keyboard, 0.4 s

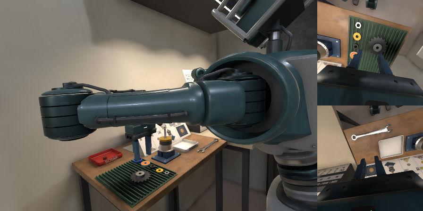R 223 157 899, 1 100 0, -69 1 -73, 26. L -73 252 571, 0 100 1, -68 1 -73, 46. Base. Camera 1227, -1 13 99, 100 6 0

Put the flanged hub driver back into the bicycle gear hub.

L> a10 f39 s19
